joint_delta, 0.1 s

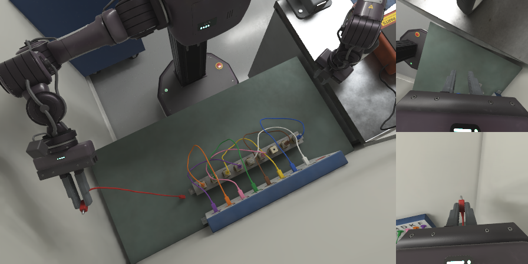R joints 148 100 -96 111 -78 -13 -75, 488 -516 513, 90 -16 -40, -17 -99 0, 12. L joints 124 64 -123 118 -81 11 72, 413 292 186, 0 0 -100, 94 34 0, 26. Torso joints 736. Base. Camera 587 -283 1143, -19 9 -98, 44 90 0

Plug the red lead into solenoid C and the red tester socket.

R416528650518438582483488 L501499501499499501500500 T499 B500500500
